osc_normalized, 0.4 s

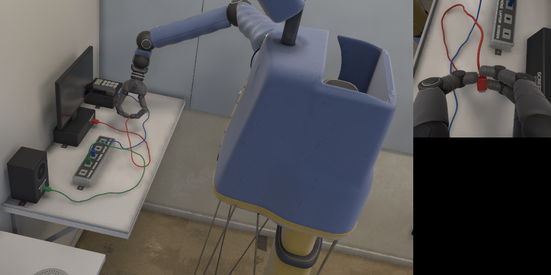R 684 -485 86, 0 52 -86, 98 18 11, 7, tips 0 -18 158, 15 4 160, -15 19 161. Base. Camera 25 1228 1289, 14 -81 -57, -96 -25 13

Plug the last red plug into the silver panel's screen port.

[-0.085, 0.281, 0.117, 0.451, 0.090, -0.111, 1.00, 0.000, 0.000, 0.000, 0.000, 0.000, 0.000, 0.000, 0.000, 0.000, 0.000, 0.000, 0.000]
